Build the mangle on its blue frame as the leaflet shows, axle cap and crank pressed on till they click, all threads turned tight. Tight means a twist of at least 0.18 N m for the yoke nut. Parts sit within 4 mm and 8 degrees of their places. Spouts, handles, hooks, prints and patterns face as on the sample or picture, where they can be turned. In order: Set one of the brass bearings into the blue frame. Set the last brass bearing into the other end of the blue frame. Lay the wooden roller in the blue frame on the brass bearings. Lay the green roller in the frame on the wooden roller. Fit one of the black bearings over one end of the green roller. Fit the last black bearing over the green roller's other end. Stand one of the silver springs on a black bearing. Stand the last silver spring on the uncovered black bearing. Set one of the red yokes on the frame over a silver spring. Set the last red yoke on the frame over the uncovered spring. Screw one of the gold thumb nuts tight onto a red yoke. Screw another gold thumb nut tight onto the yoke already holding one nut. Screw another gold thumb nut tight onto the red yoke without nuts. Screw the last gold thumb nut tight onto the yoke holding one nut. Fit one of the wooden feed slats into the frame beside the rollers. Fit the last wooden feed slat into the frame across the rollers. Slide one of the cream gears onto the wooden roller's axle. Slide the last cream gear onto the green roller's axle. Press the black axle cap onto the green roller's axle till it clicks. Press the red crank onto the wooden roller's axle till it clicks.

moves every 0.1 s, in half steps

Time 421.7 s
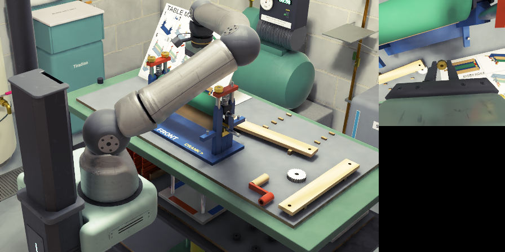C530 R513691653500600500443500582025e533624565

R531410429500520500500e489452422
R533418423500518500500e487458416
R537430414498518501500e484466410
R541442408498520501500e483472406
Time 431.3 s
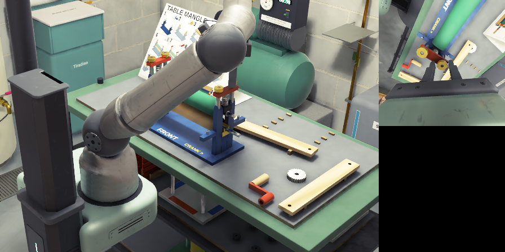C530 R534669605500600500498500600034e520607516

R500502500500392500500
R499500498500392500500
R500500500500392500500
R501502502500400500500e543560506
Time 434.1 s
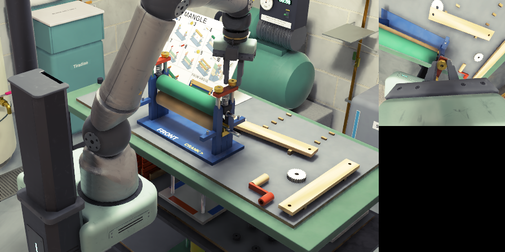C530 R534670605500600501593500464025e491585529

R499502498498608501500
R499502498500608503500e462486538
R497502500500608503500
R497502500500608503500
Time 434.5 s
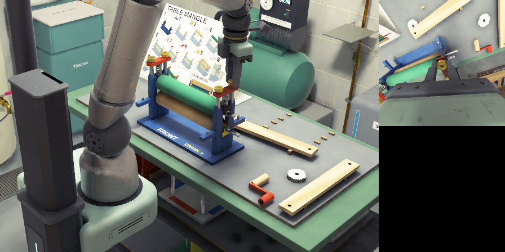C530 R534670605500600500535500406025e480581538

R497502500500608503500
R497502500500608503500e492498512
R497502500500610503500
R497502500500608503500
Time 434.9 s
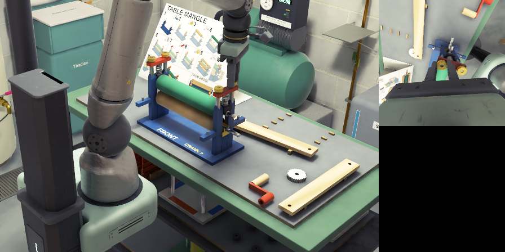C530 R534670605500600500454500411025e477580542

R497502500498608501500
R498502501500608500500
R498502501500608500500
R498502501498608501500e501500502
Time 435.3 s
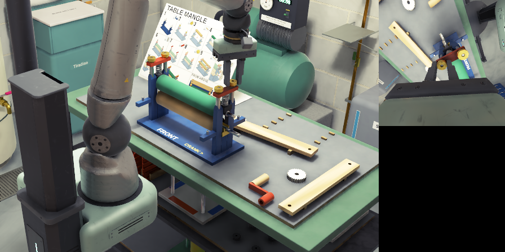C530 R534670605500600500403500475025e474580545

R498502501500608500500
R498502501500608500500
R498502501500602500500
R498502501500562500500
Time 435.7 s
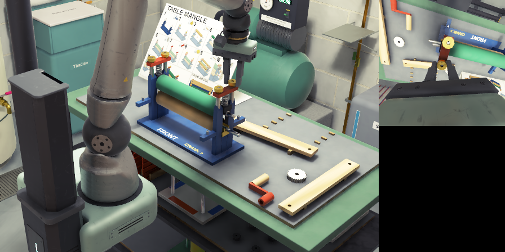C530 R534670605500600500413500549025e474580546

R500502500500520500500
hold
hold
R500502500500500500510
R498502501500500500509
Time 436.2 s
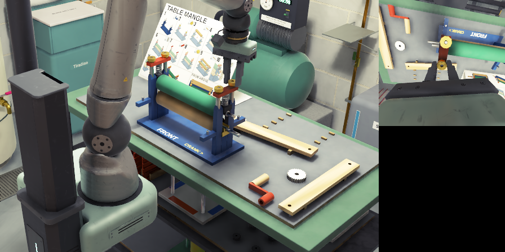C530 R534670605500600500415500552029e473580546

hold
R500500500
R502500499500476500500
R500500500501434502500
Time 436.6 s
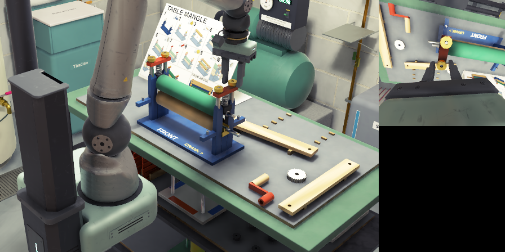C530 R534670605500600500411500546034e473580546

R500500500501406502500e509500492
R500500500500400500500
R502500499500398500500
R500500500500398500500
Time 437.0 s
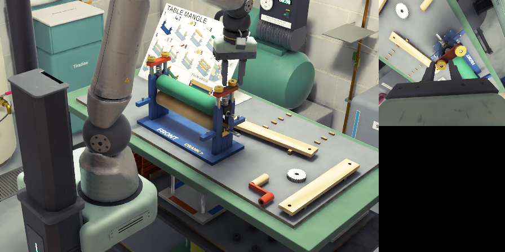C530 R534670605499600500404499473034e475580545

R500500500500398500500e508502491
R500500500500398500500
R500500500500398500500
R500500500500398500500e511502488
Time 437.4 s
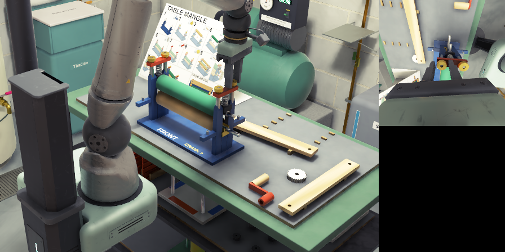C530 R534670605500600500451500413034e476580543

R500500500501398502500
R502500499501398502500
R498500501500398500500e516506482
R498500501500398500500
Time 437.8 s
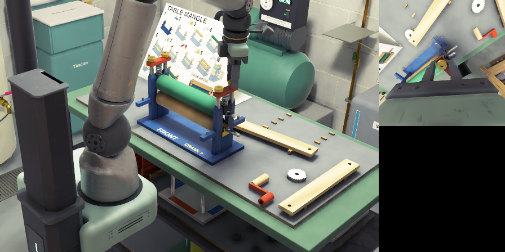C530 R534670605500600500527500404034e480581540

R502500499500398500500e527508473
R500500500500398500500
R500500500501398502500e541514465
R500500500501398502500
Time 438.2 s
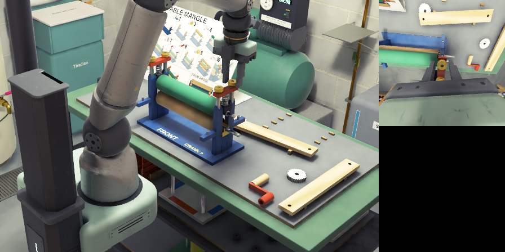C530 R534670605499600500587501451034e487583533

R502500499500398500500e553526457
R500500500500398500500
R500502500500398500500
R498502501502398499500
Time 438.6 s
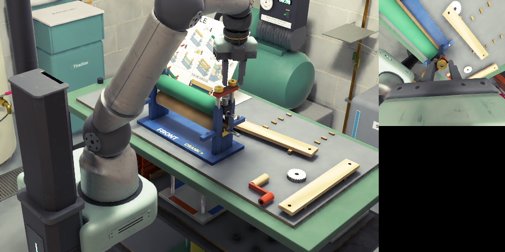C530 R534670605499600500596501528034e499590525

R500500500500400500500e562546466
R500500500500400500500
R500500500501398502500
R498500501500398500500
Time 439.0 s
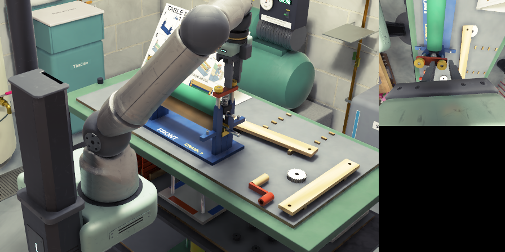C530 R534670605499600500549500587034e513600518

R500502500500398500500
R500502500500398500500
R500500500500422500500
R500500500500464500500
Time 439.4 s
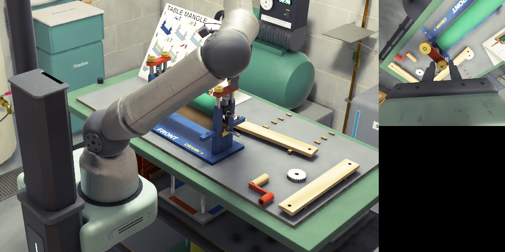C530 R534670605500600500479500598034e523611515

hold
hold
hold
R500500500500500500466
hold
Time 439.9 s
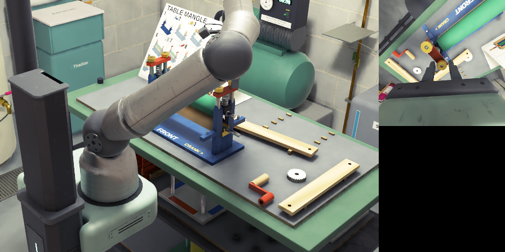C530 R534670605500600500476500597032e523611515

hold
hold
R500500500500524500500e496494501
R500500500500566500500
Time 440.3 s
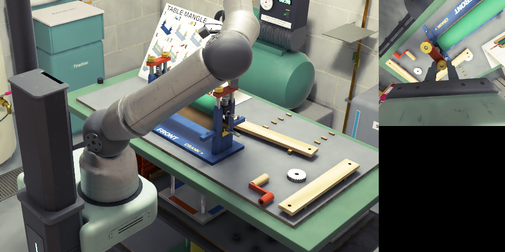C530 R534670605500600500483500599025e523611515

R500500500500594500500
R500500500500600500500
R500500500500600500500
R500500500500602500500
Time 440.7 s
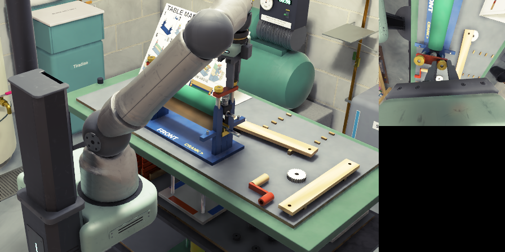C530 R534670605500600500554500584025e512599518

R500500500498602501500
R499500498498602501500e444458529
R499500498498602501500
R499500498498602501500
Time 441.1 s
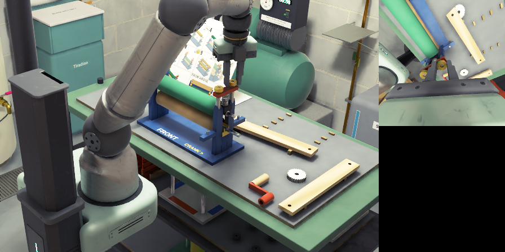C530 R534670605500600500598500521025e498589525

R499500498498600501500
R499500498498600501500e450474540
R499500498498602501500
R499500498498602501500
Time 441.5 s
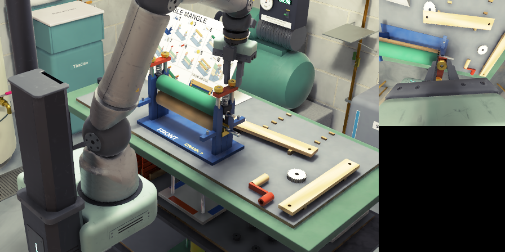C530 R534670605500600500584500446025e486583534

R499500498498600501500e468488531
R499500498498600501500
R497500500498602501500
R497500500498602501500
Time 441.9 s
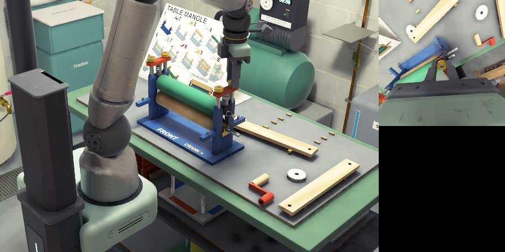C530 R534670605500600500531500405025e479580540

R497500500500600503500e493498511
R497500500500600503500
R497500500500602503500
R497500500498602501500
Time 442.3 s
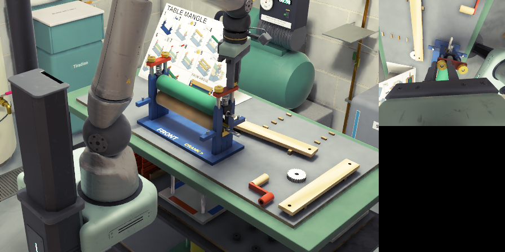C530 R534670605500600500446500416025e476580543

R498500501498600501500
R498500501500600503500
R498500501500602503500
R498500501498602501500e500502500
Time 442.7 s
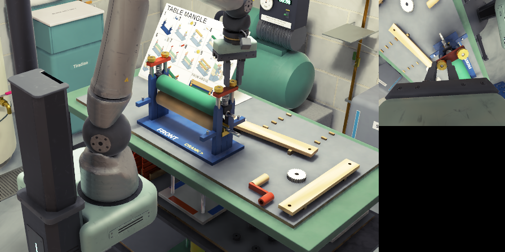C530 R534670605500600500402500478025e474580545

R498500501500602500500
R498500501501602502500
R498500501501578502500
R498500501501536502500
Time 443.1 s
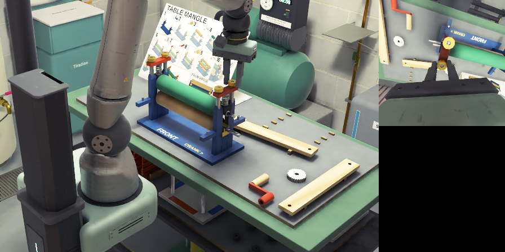C530 R534670605500600500412500547025e473580546

hold
hold
R500500500501500502510
R500500500501500502509
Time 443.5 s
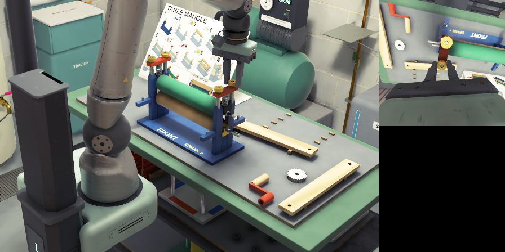C530 R534670605500600500414500550029e473580546

hold
hold
R500500500500492500500
R500500500500456500500
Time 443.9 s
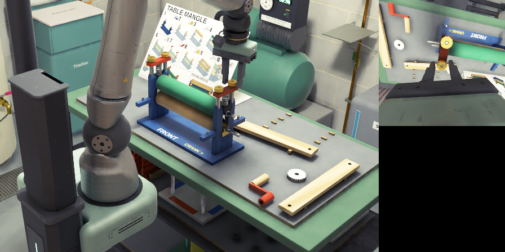C530 R534670605500600500412499548034e474580546

R500500500500418500500
R500500500500402500500e509500492
R500500500500398500500
R500502500500398500500
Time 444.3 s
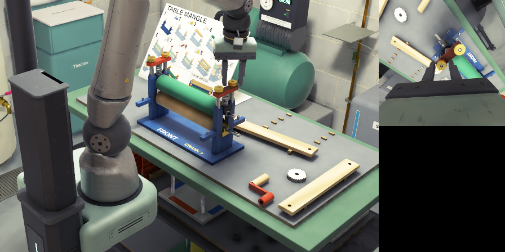C530 R534670605500600500402500481034e475580545

R498502501500398500500
R500500500500398500500
R502500499501398502500e511502488
R500500500501398502500
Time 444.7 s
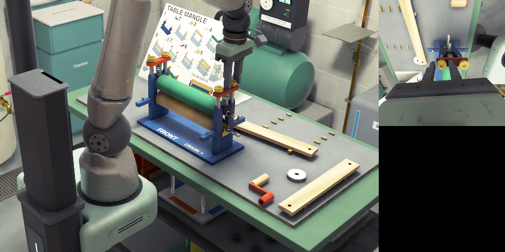C530 R534670605499600500444500417034e476580543

R500500500500398500500e513502487
R498500501500398500500
R502500499500398500500
R500500500500398500500e518506481
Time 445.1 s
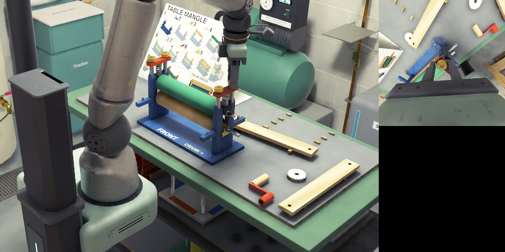C530 R534670605500600500519500402034e479581541

R498500501500398500500
R502500499501398502500e529510472
R500500500501398502500
R500500500500398500500e542516463
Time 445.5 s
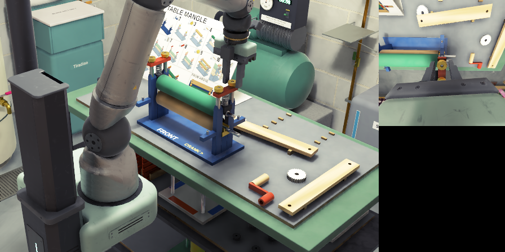C530 R534670605499600500583501444034e485583535

R500500500500398500500
R500500500500398500500e555528456
R500500500502398499500
R500500500500400500500
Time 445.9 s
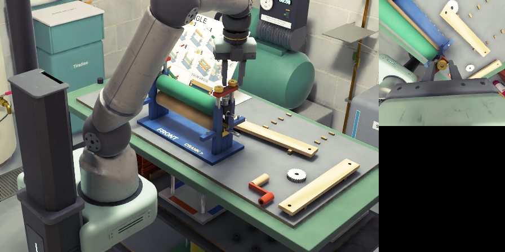C530 R534670605500600500599500510034e497589526

R500500500500400500500
R500502500501398502500
R499502498500398500500e563550470
R498500501500398500500
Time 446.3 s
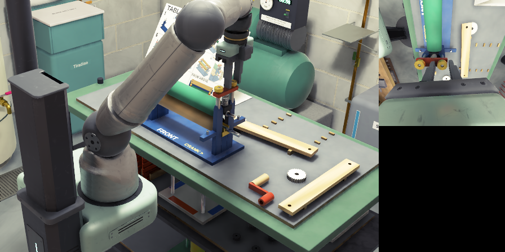C530 R534670605500600500556500583034e511598519

R501500502500398500500
R500500500500398500500
R500500500500406500500
R500500500500444500500
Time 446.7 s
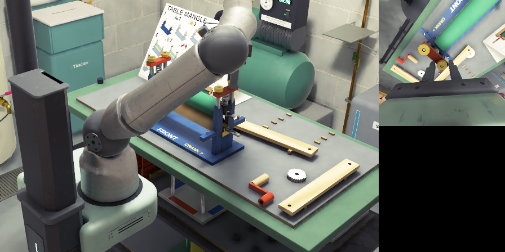C530 R534670605500600500482500598034e522610516

R500502500500482500500
hold
R500500500
R500500500500500500466
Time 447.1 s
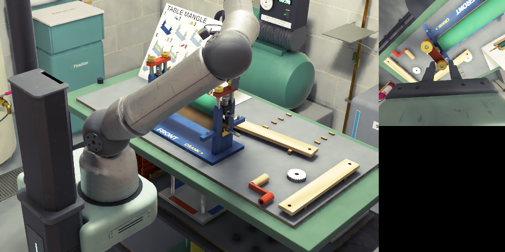C530 R534670605500600500474500597034e523611515

hold
hold
hold
R500500500500502500500
R500500500500516500500
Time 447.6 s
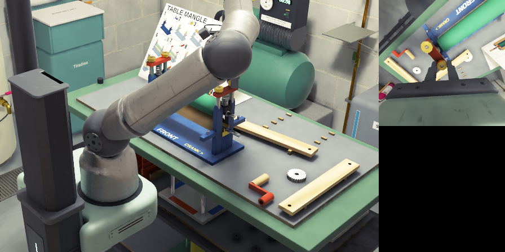C530 R534670605500600500476500597025e523611515

R500500500500530500500
R500500500500534500500e488488502
R500500500500534500500
R500500500500536500500
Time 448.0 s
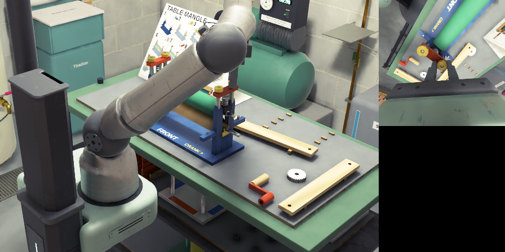C530 R534670605500600500502500600025e520608516

R500500500500540500500
R500500500500566500500
R500500500500592500500
R500500500500604500500
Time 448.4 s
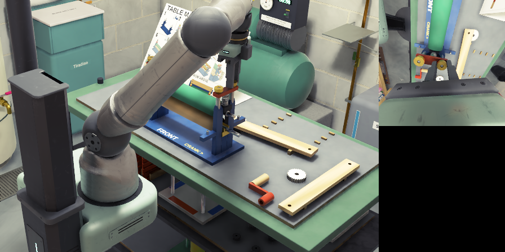C530 R534670605500600500556500583025e512600518

R500500500500606500500
R500500500498606501500e443456531
R499500498498606501500
R499500498498606501500
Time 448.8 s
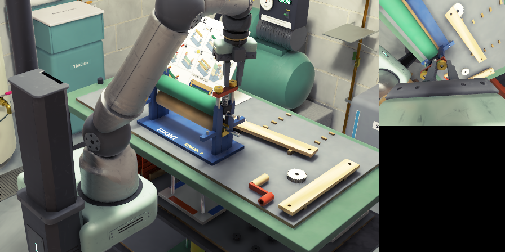C530 R534671605500600501599500516025e498589525

R499500498498606501500
R499500498498606501500e448474541
R499500498498606501500
R499500498498606501500
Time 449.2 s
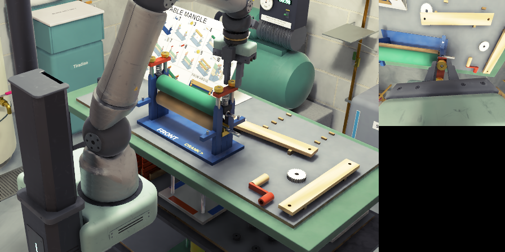C530 R534671605500600501579500438025e485583534

R499500498498606501500
R499500498498606501500e480494523
R497500500498606501500
R497500500500606503500
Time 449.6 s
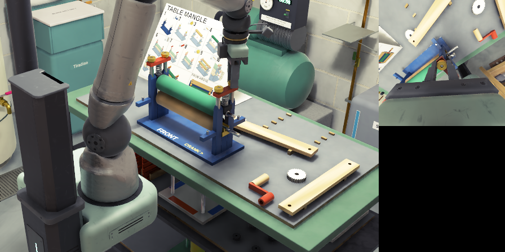C530 R534671605500600500509500400025e479581540

R497500500500602503500
R497500500500582503500
R497500500500560503500
R497500500500550503500
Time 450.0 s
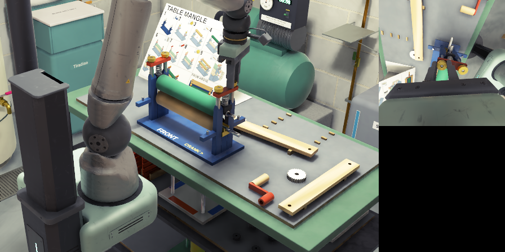C530 R534671605500600500452500412025e476580543

R497500500500550503500
R498500501500550503500
R498500501500548503500
R498500501500550503500
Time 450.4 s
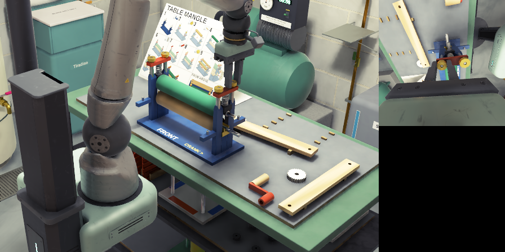C530 R534671605500600500426500433025e475580544

R498500501500550503500e503500497
R498500501500550503500
R498500501500550503500
R498500501500550503500
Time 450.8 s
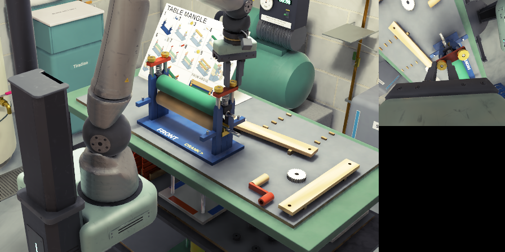C530 R534671605500600500405500469025e475580545

R498500501500548503500
R500500500500486500500
hold
hold
